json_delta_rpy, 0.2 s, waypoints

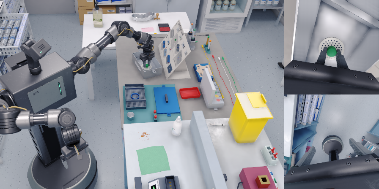R 555 -100 253, 0 0 -100, 0 -100 0, 110. L 69 850 26, 1 1 -100, 16 99 1, 29. Base. Camera 1319 -423 1532, -49 49 -72, 68 74 4

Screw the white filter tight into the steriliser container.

{"right": {"position": {"x": 0.1, "y": -0.2, "z": 0.0}}, "left": {"position": {"x": 0.1, "y": 0.3, "z": -0.3}, "rotation": {"roll": 0.0, "pitch": 0.0, "yaw": -4.7}, "grip": 0.00}}
